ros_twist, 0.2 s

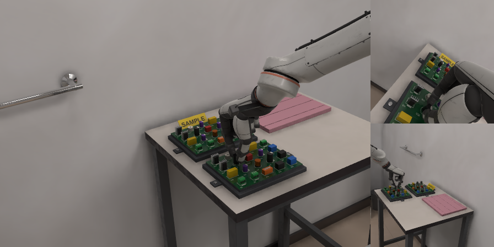R 530 186 56, 5 1 -100, 100 1 5, 1, tips 21 51 177, 23 83 178, 9 63 89, -14 60 80, -31 59 73. Base. Camera -331 739 654, 81 -39 -44, -47 -88 -8

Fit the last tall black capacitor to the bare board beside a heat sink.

twist: {linear: {x: 0.000, y: 0.001, z: -0.011}, angular: {x: 0.00, y: 0.00, z: 0.00}}
gripper: {position: 0.000}
thumb: {thumb_x: 0.000, thumb_y: 0.000, thumb_z: 0.000}
index: {index_x: 0.000, index_y: 0.000, index_z: 0.000}
middle: {middle_x: 0.000, middle_y: 0.000, middle_z: 0.000}
ring: {ring_x: 0.000, ring_y: 0.000, ring_z: 0.000}
little: {little_x: 0.000, little_y: 0.000, little_z: 0.000}
cmd_vel: {linear: {x: 0.000, y: 0.000}, angular: {z: 0.00}}
